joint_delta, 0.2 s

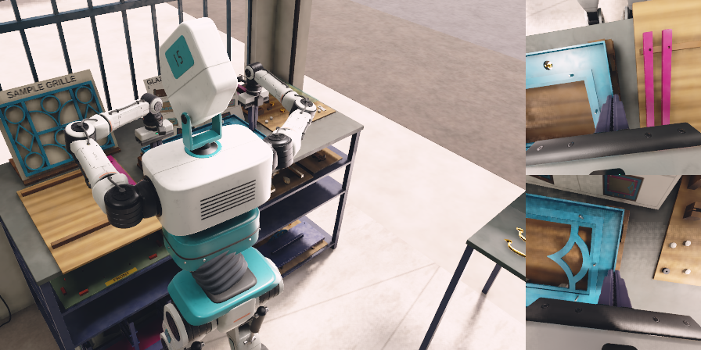R joints 79 56 -67 65 78 -99 1, 534 -472 92, 0 0 -100, 10 -99 0, 3. L joints 97 6 -97 75 98 -86 74, 487 -17 94, 0 0 -100, -10 99 0, 3. Torso joints 371. Base. Camera -846 456 1123, 64 -46 -61, -56 -83 4

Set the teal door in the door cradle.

R495502501502500505501498 L496500498501496503500497
